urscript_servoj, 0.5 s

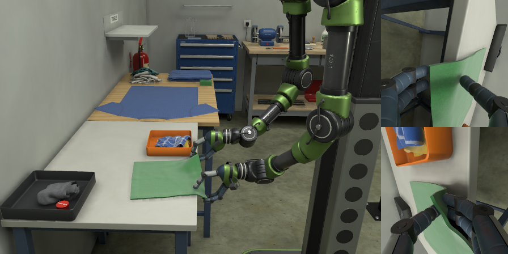R joints -36 -19 78 -124 -46 -45, 448 -111 38, 76 -1 -65, -65 0 -76, 0, tips 0 -7 146, 12 5 147, -12 6 148. L joints -52 -11 58 -116 -72 -41, 420 98 -4, 81 10 -57, 57 7 82, 45, tips 0 32 146, 12 -31 147, -12 -31 147. Torso joints 760. Base. Camera 463 1200 686, 0 -93 -37, -100 -1 1
servoj([-0.6344, -0.3332, 1.3671, -2.1705, -0.8085, -0.7907]) # right
rq_move(255) # right
set_thumb([0.000, -0.007, 0.146]) # right
set_index([0.012, 0.005, 0.147]) # right
set_middle([-0.012, 0.006, 0.148]) # right
servoj([-0.9090, -0.1909, 1.0122, -2.0200, -1.2554, -0.7228]) # left
rq_move(164) # left
set_thumb([0.000, 0.032, 0.146]) # left
set_index([0.012, -0.031, 0.147]) # left
set_middle([-0.012, -0.031, 0.147]) # left
set_torso([0.760])
set_base([0.000, 0.000, 0.0000])

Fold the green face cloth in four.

set_thumb([0.000, 0.015, 0.133]) # right
set_index([0.012, -0.012, 0.138]) # right
set_middle([-0.012, -0.013, 0.138]) # right
servoj([-0.9087, -0.2014, 1.0391, -2.0156, -1.2479, -0.7378]) # left
rq_move(200) # left
set_thumb([0.000, 0.022, 0.146]) # left
set_index([0.012, -0.021, 0.147]) # left
set_middle([-0.012, -0.020, 0.147]) # left
set_base([0.000, 0.000, 0.0001])
